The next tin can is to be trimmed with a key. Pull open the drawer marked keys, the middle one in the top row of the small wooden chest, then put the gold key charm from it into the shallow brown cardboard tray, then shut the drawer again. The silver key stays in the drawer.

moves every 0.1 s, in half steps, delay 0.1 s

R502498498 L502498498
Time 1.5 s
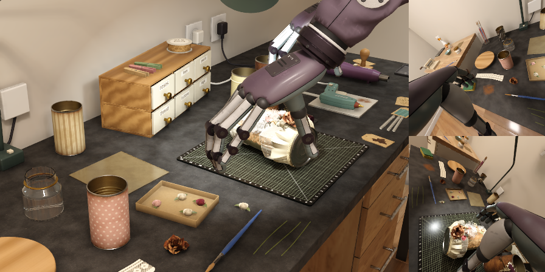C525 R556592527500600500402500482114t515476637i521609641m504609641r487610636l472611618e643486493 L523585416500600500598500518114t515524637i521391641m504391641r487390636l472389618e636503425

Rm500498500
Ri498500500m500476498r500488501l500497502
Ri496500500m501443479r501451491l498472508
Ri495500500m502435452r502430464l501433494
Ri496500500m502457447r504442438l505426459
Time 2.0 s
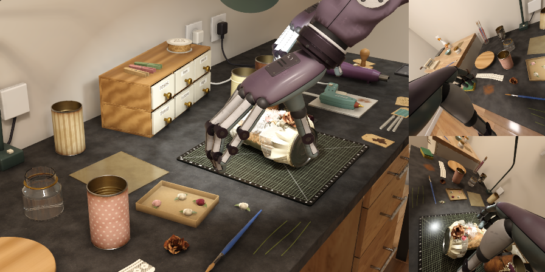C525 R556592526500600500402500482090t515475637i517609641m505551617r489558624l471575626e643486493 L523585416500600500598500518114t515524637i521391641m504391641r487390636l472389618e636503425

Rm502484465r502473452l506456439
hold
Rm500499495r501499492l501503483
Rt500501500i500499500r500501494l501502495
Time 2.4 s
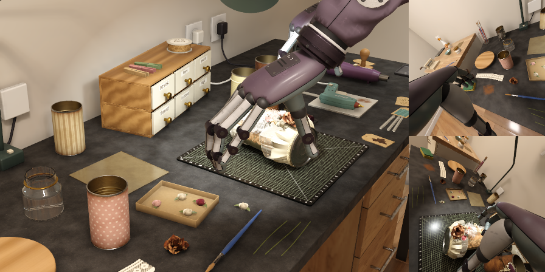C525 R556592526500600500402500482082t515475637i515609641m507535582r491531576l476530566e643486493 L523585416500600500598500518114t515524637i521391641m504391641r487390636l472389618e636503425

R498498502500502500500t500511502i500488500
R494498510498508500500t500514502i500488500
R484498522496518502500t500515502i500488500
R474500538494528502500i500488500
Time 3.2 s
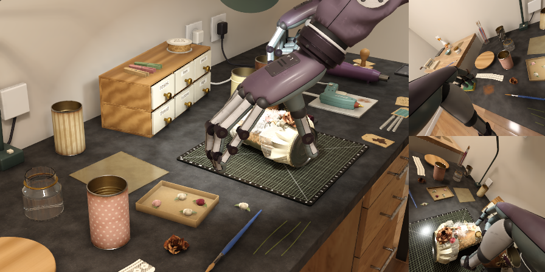C525 R549593536499600494400499505051t515493640i515583641m506535580r491532570l477532563e637487496 L523585416500600500598500518114t515524637i521391641m504391641r487390636l472389618e636503425

R451500563490548504500t500511500i500488500
R453500563490548504500t500511500i500488500
R453500565490548504500t500509500i500495500
R453500563490548504500t500507500i500496500
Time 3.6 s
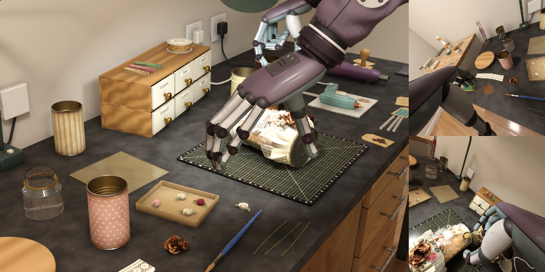C525 R539593548494599488406499535027t515508640i515566641m506535580r491532570l477532563e628489501 L523585416500600500598500518114t515524637i521391641m504391641r487390636l472389618e636503425

R453500563490548504500t500507500
R451498563490548504500t500508500
R451500563490548504500t500499500i500496499
R451500563490548504500t500508498i501488496m500500497r500500497l500500498
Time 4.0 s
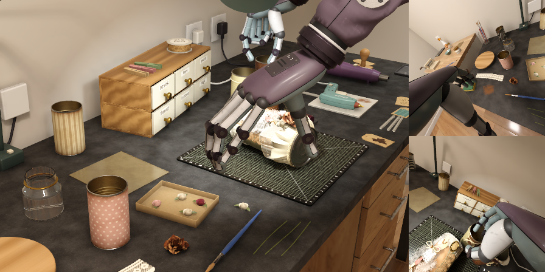C525 R532593557490598484418501557019t515516640i515565641m506535580r491532570l477532563e623492504 L523585416500600500598500518114t515524637i521391641m504391641r487390636l472389618e636503425

R451502561488548504500t500503499i500497499m501500500r500500499l501500500
R453502561488548504500t501512498i501493498m500500498r500500498l500500498
R453506561490550504500t499500501i499507502m500500502r500500502l500500501
R453512559490550502500t499498501
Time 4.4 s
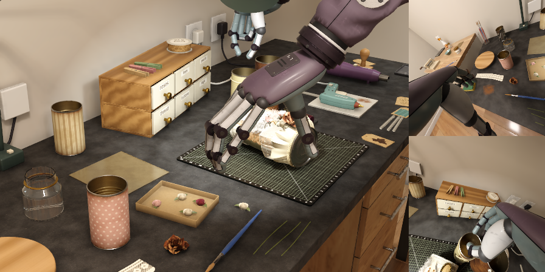C525 R523594568484597481436505577008t516523638i516557638m507535578r491532568l478532561e615496507 L523585416500600500598500518114t515524637i521391641m504391641r487390636l472389618e636503425

R451516555490548502500i499507502
R451518553490548502500
R451520553490548504500
R453520551490548504500
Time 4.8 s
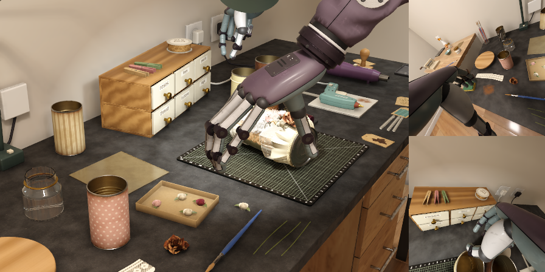C525 R514597577477595480460510591015t515519640i515564641m507535580r491532570l478532563e603501509 L523585416500600500598500518114t515524637i521391641m504391641r487390636l472389618e636503425

R453522551490548502500
R453522551490548502500
R455520547490548502500
R460520542490548502500
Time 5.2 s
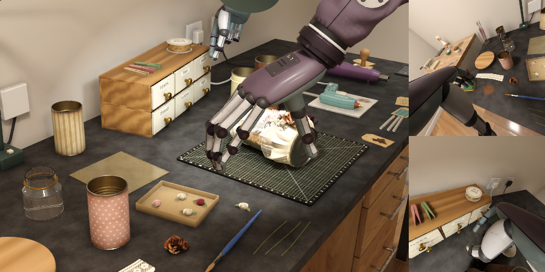C525 R506601586471594481486516598015t515519640i515564641m507535580r491532570l478532563e591510510 L523585416500600500598500518114t515524637i521391641m504391641r487390636l472389618e636503425

R468516532490548502500
R478514522490548502500
R484512512492548502500
R488512506494548502500
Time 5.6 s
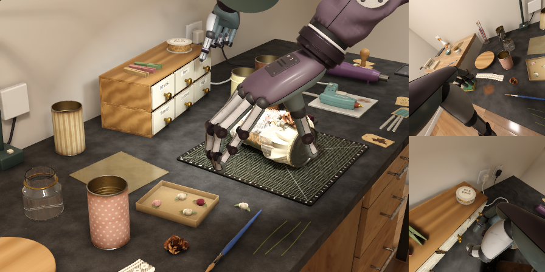C525 R500604592465592484513522597015t515519640i515564641m507535580r491532570l478532563e581520511 L523585416500600500598500518114t515524637i521391641m504391641r487390636l472389618e636503425

R488520502494542502500
R484528498494534502500
R486532498496522502500e478540506
R488530498498512500500e484534508
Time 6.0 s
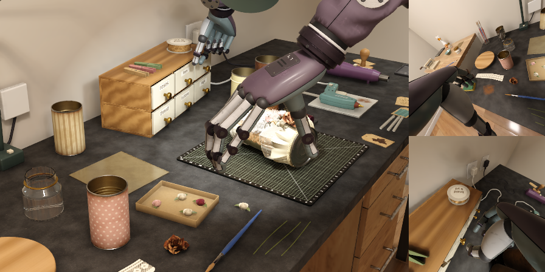C525 R497609593461591489536526590015t515519640i515564641m507535580r491532570l478532563e574529510 L523585416500600500598500518114t515524637i521391641m504391641r487390636l472389618e636503425

R492520498
hold
hold
hold
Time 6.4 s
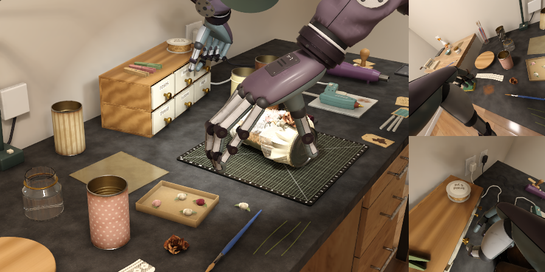C525 R495612593461591490538526589015t515519640i515564641m507535580r491532570l478532563e573531510 L523585416500600500598500518114t515524637i521391641m504391641r487390636l472389618e636503425

hold
hold
hold
R504494496
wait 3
R500500498
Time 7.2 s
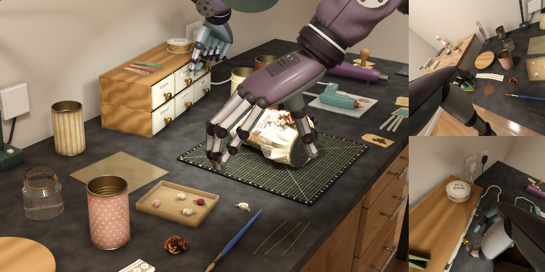C525 R496612593461591490538526589015t515519640i515564641m507535580r491532570l478532563e573531510 L523585416500600500598500518114t515524637i521391641m504391641r487390636l472389618e636503425

R488514498498500496500
R476532498496498492500
R474542498496498492500
R480540498
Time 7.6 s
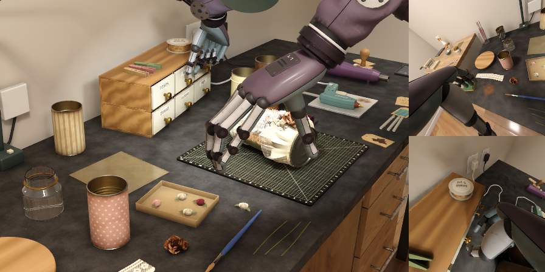C525 R492616592464593488538526589015t515519640i515564641m507535580r491532570l478532563e570538512 L523585416500600500598500518114t515524637i521391641m504391641r487390636l472389618e636503425

R490524496
R496510496
hold
hold
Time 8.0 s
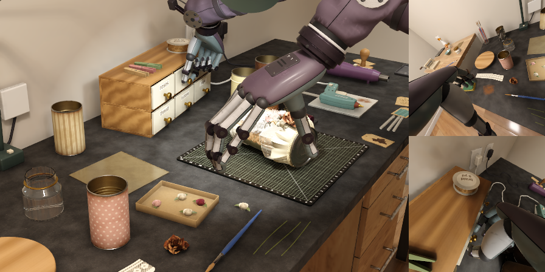C525 R491620592465593488538526589015t515519640i515564641m507535580r491532570l478532563e569542512 L523585416500600500598500518114t515524637i521391641m504391641r487390636l472389618e636503425

R502498498
hold
Rt500506500i500495500
hold
Ri500495500
Rt500504500i500495500
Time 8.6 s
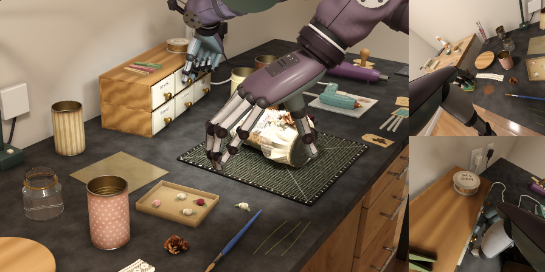C525 R491620592465593488538526589008t515524640i515560641m507535580r491532570l478532563e569542512 L523585416500600500598500518114t515524637i521391641m504391641r487390636l472389618e636503425

Rt500504500i500495500
Rt500504500i500494500
Rt500504500i500494500
Rt500504500i500497500
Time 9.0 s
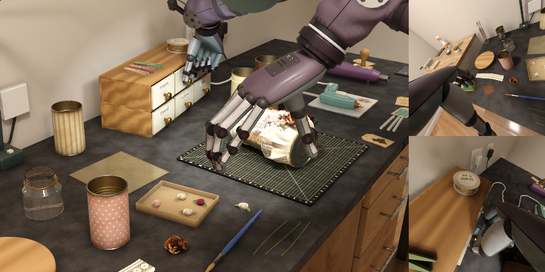C525 R491620592465593488538526589002t515528640i515555641m507535580r491532570l478532563e569542512 L523585416500600500598500518114t515524637i521391641m504391641r487390636l472389618e636503425

Rt500504500i500500499
Rt500501500i500497499
Rt501508497i502487495m500500498r500500498l500500499
Rt502517494i503478491m500500496r500500496l500500497
Rt502523492i504474487m500500496
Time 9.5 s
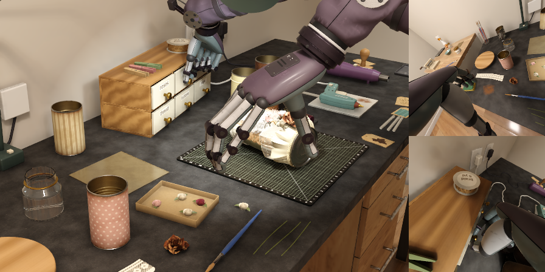C525 R491620592465593488538526589000t515532639i515553641m507535579r491532570l478532562e569542512 L523585416500600500598500518114t515524637i521391641m504391641r487390636l472389618e636503425

Rm500500496r500500496l500501497
R504500496m500500496r500501496l500501497
R504506496m500500496l500501497
R502508496m500500496r500501497l500501497
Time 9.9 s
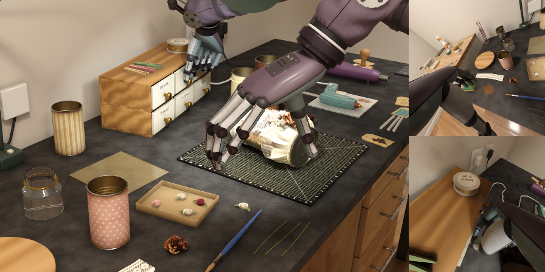C525 R491620593464593488538526589000t516535639i516550640m507535574r491533564l478533558e569542512 L523585416500600500598500518114t515524637i521391641m504391641r487390636l472389618e636503425

Rm500500496r500501497l500501497
hold
Rm500501497r500501497l500501497
hold
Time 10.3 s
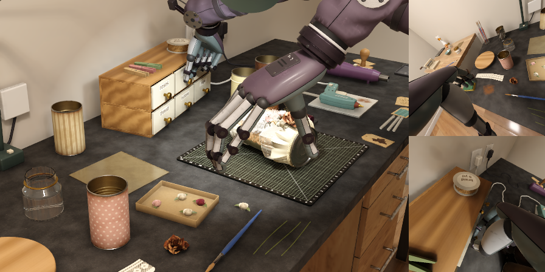C525 R491620593464593488538526589000t515534639i516549640m507535569r491534560l478534554e569542512 L523585416500600500598500518114t515524637i521391641m504391641r487390636l472389618e636503425

hold
R510508492t502521492m500502498r500502499l499501499
R520508488
R532506482500500498500
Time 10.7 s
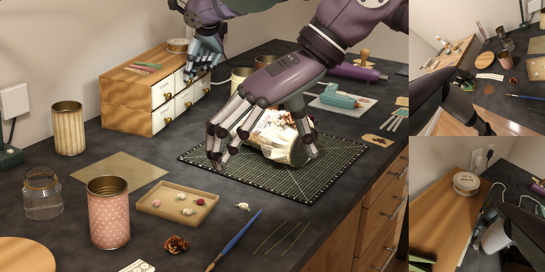C525 R491620593464593488538526589000t516534639i516549640m507537567r491535558l477535552e569542512 L523585416500600500598500518114t515524637i521391641m504391641r487390636l472389618e636503425

R542506478
R548506475
R550506475498500498500
R550506475
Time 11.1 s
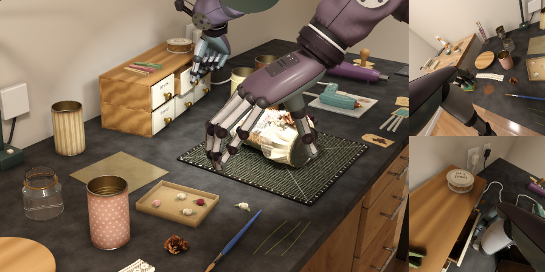C525 R496620590464593489538525589000t516535639i516549640m507538565r491536558l477536552e571534510 L523585416500600500598500518114t515524637i521391641m504391641r487390636l472389618e636503425

R548506477498500496500
R542506478
R536506482498498496500
R526506486
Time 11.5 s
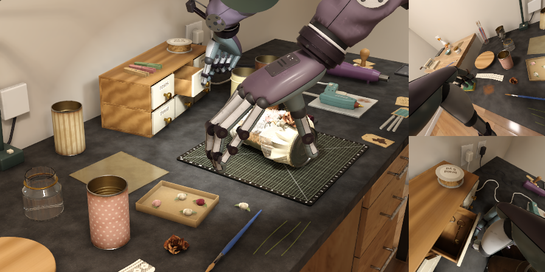C525 R503620587465593488538526589000t516535639i516549640m507538565r491536558l477536552e574527507 L523585416500600500598500518114t515524637i521391641m504391641r487390636l472389618e636503425

R516506490498500496500
hold
hold
hold
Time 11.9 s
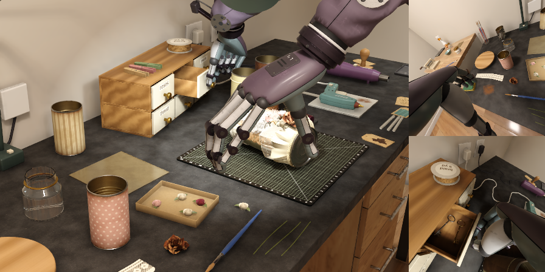C525 R506620586466593487538526589000t516535639i516549640m507538565r491536558l477536552e575525506 L523585416500600500598500518114t515524637i521391641m504391641r487390636l472389618e636503425

Rt500516494i502483492
R506500496t500505499i501494498
R508490496500494498500t501499500i501501500
R512476498502488498500t501497500i501503500
R512460500506478498500t500495500i500505500
R512448500510470498500t499491500i500508500m500498506r500498505l501498504
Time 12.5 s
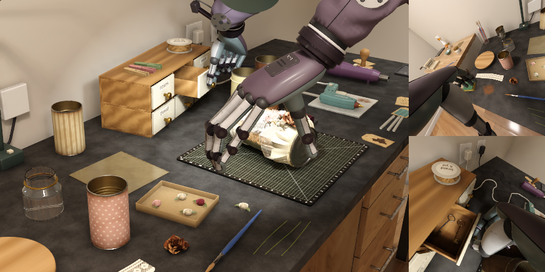C525 R506619586468594487536525590000t516533639i516552640m507538565r491536558l477536552e576524506 L523585416500600500598500518114t515524637i521391641m504391641r487390636l472389618e636503425

R502450500514462498500m500497509r500498506l501496507
R494456498514458498500i499504500m500497509r500498506l501497508
R494470498510468498500m499500507r500498506l500499506
R498482498506482500500m499500505r500498506
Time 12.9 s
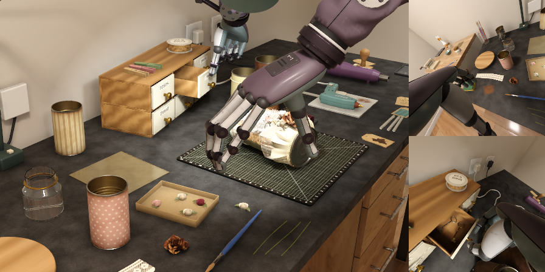C525 R507611586472595487518519597008t515524639i515560640m507535574r491534564l478532558e580518505 L523585416500600500598500518114t515524637i521391641m504391641r487390636l472389618e636503425

Rm500500503l500500502
Rm500500502
Ri501501501
hold
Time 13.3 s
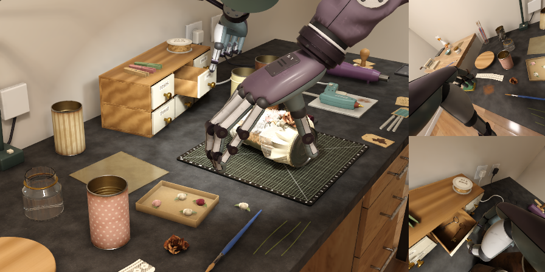C525 R507609586473595487510516598009t515524639i515560640m507535579r491532570l478532562e581516505 L523585416500600500598500518114t515524637i521391641m504391641r487390636l472389618e636503425

R496492498502492500500t500504500i501496500r500500501
R492480496508478500500t500504501i500496500m500500501
R486474496512464498500
R486476498516456498500t500504499i500494498m500501500r500500499
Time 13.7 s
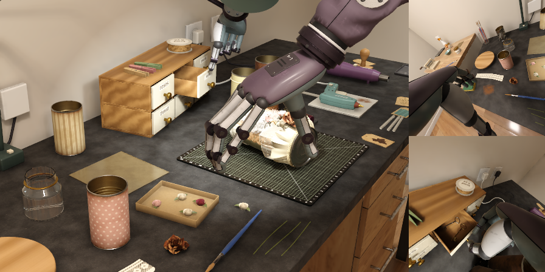C525 R506608586474596488503514599004t515527640i515557641m507535580r491532570l478532562e582516505 L523585416500600500598500518114t515524637i521391641m504391641r487390636l472389618e636503425

R486484502516454498500t500501500i500499500m500501500r501500500
R488490504516452498500
R486494504516452498500
R486496504516452498500r499500500
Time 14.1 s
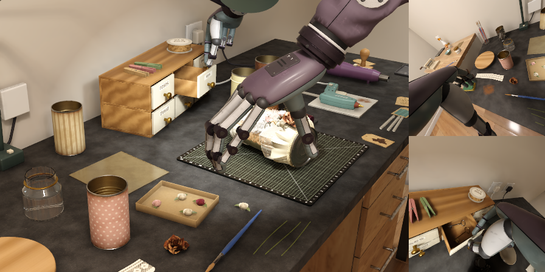C525 R503605587479597490473504596002t515528640i515556641m507535579r492532570l478532562e585514507 L523585416500600500598500518114t515524637i521391641m504391641r487390636l472389618e636503425

R486496504516452498500
R486496504516452496500
R486496504516452498500
R486496504516452498500
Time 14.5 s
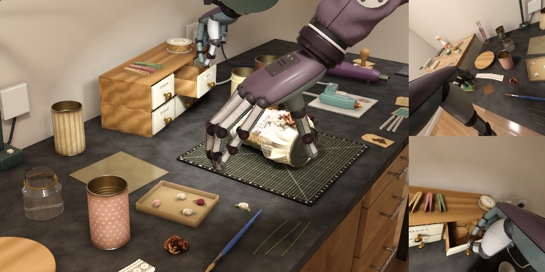C525 R501606588483598494450497587003t515528640i515556641m507535579r491532570l478532562e587514511 L523585416500600500598500518114t515524637i521391641m504391641r487390636l472389618e636503425

R488496504516452498500
R488496502516452498500
R488496502516452498500
R486496502516452498500
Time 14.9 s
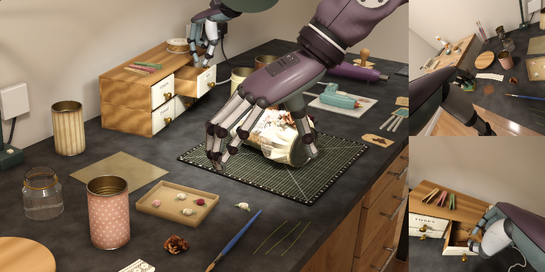C525 R498606589486599499426490566003t515528640i515556641m507535579r491532570l478532562e593517519 L523585416500600500598500518114t515524637i521391641m504391641r487390636l472389618e636503425

R486498504516454498500
R488500504514456498500
R492508504512464498500
R496520502508476500500
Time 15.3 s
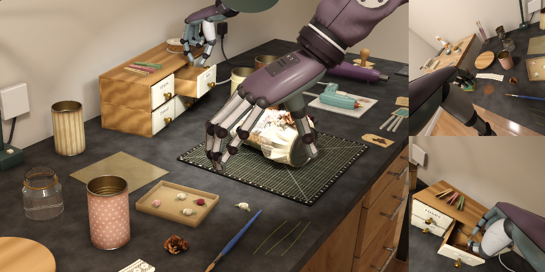C525 R496606590488599504413487547003t515528640i515556641m507535579r491532570l478532562e596520525 L523585416500600500598500518114t515524637i521391641m504391641r487390636l472389618e636503425

R498526500504486500500
R500528498
R502522498
hold
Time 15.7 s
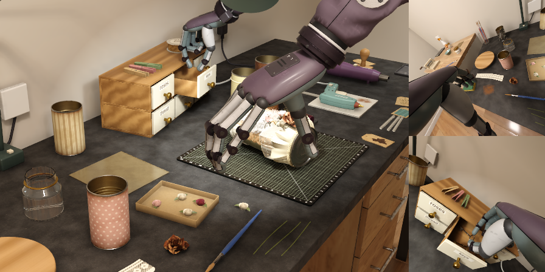C525 R495610590488599505409486539003t515528640i515556641m507535579r491532570l478532562e597524530 L523585416500600500598500518114t515524637i521391641m504391641r487390636l472389618e636503425

hold
hold
hold
R504498496t500495500i500506500
R506498496t500483500i500517500
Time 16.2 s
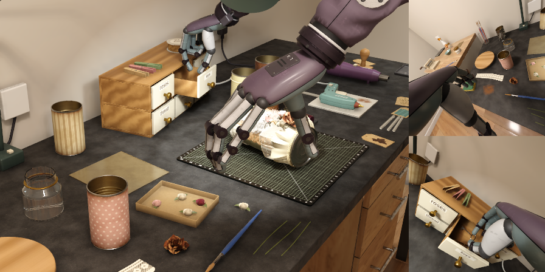C525 R495612590488599505409486539003t515528640i515556641m507535580r491532570l478532562e597525530 L523585416500600500598500518114t515524637i521391641m504391641r487390636l472389618e636503425

R510498494t500474500i500523500
R512500494t500475500i500521500
R512502494t500479499i499521501
R510504494t500484498i499520500
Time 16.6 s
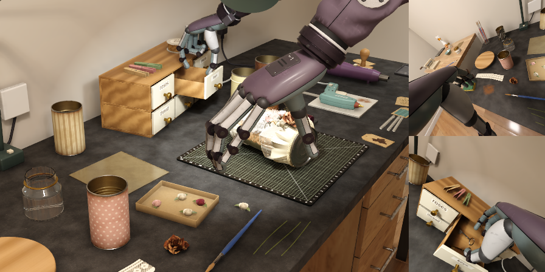C525 R497611589487599506409486539032t515506640i516571640m507535580r491532570l478532562e598524530 L523585416500600500598500518114t515524637i521391641m504391641r487390636l472389618e636503425

R508504496t500488498i499519500
R508504496i499519500
R508504496i499519500
R510506496t500497501i500506501
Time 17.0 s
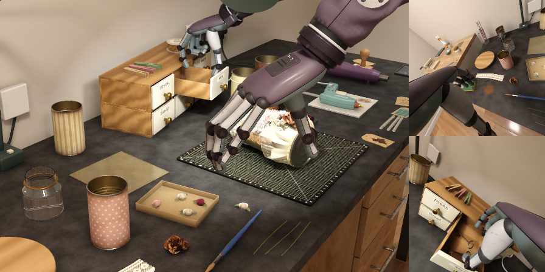C525 R498611589487599505409486539042t515499639i515578640m507535580r491532570l478532562e599522529 L523585416500600500598500518114t515524637i521391641m504391641r487390636l472389618e636503425

R508506496t500502501i500497500m500500497r500500497l500500498
Rt501507501i501491499m500500496r500500496l500500497
Rt501509500i501488498m500500496
Rt501497499i500507501m500499503r500500503l500500502
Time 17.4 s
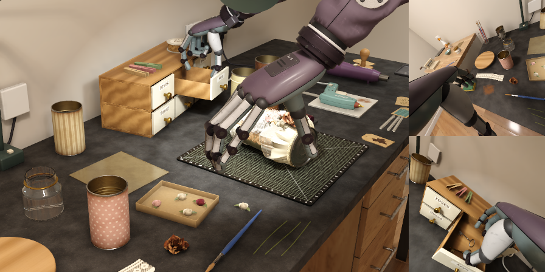C525 R498613588488599505409487539034t515506640i516573639m507536576r491532567l478532560e599522529 L523585416500600500598500518114t515524637i521391641m504391641r487390636l472389618e636503425

Rt499494500
Rt499494500
Rt499495500
Ri499505500
R502492498500502500500t500510499i500489500
R502482498500504500500
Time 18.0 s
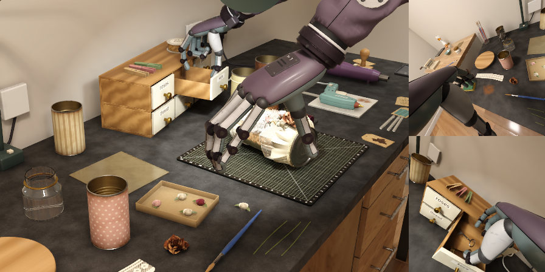C525 R498612588487599505409486539037t515505640i515579640m507535580r491532570l478532562e599522529 L523585416500600500598500518114t515524637i521391641m504391641r487390636l472389618e636503425

R502470498502508500500i500488500
R502460498502510498500t500505500i500489500
R504464496502518496500t500504500i500490500e484476466
R506476496502528494500t500504500i500495500
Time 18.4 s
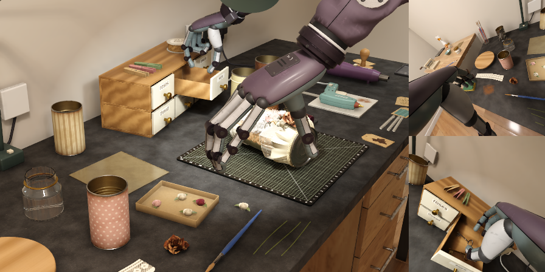C525 R499608588488599506411487543018t515516639i515563641m507535580r491532570l478532562e598518525 L523585416500600500598500518114t515524637i521391641m504391641r487390636l472389618e636503425

R508488496504538492500t500509500i500497500
R510492498506544490500t500508499i501491497m500501499r500500498l500500499
R510492500506548490500t500502500i500498500m500501500r501500500l500499500
R510492500508548490500t500502500i500498500
